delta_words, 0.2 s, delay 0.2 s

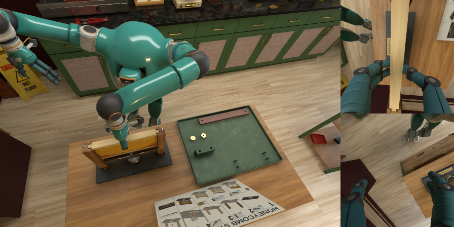R -513 535 491, 0 100 0, 98 0 -18, 126, tips 0 -75 146, 12 74 147, -12 74 147. L -143 609 254, -2 100 3, 27 4 -96, 19, tips 0 17 145, 12 -19 147, -12 -20 146. Base. Camera 1742, 5 85 53, 100 -6 0

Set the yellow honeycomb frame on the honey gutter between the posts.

R right 0i500500500m500500500 L down 1 away 1 open 7t500504500i500496500m500496500 B500500500
